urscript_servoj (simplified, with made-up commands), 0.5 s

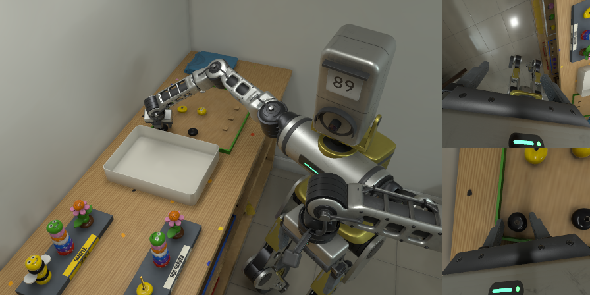R joints 69 97 -102 69 -107 68 112, 166 -752 35, -32 -38 -87, -77 64 0, 53. L joints 152 40 -120 101 136 -97 52, 358 186 400, 0 0 -100, 0 -100 0, 110. Torso joints 357. Base. Camera 720 382 1069, -44 -58 -69, -80 61 1
right: servoj([1.2011, 1.7007, -1.7856, 1.2121, -1.8591, 1.1868, 1.9506])
right: rq_move(132)
left: servoj([2.6556, 0.6953, -2.0914, 1.7633, 2.3774, -1.6955, 0.8989])
left: rq_move(0)
set_torso([0.357])
set_base([0.000, 0.000, 0.0000])

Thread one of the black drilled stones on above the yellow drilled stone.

right: servoj([1.1809, 1.6757, -1.8112, 1.1865, -1.8386, 1.1484, 1.9600])
left: servoj([2.6552, 0.6935, -2.0912, 1.7621, 2.3778, -1.6955, 0.8992])
set_base([0.000, 0.000, -0.0002])
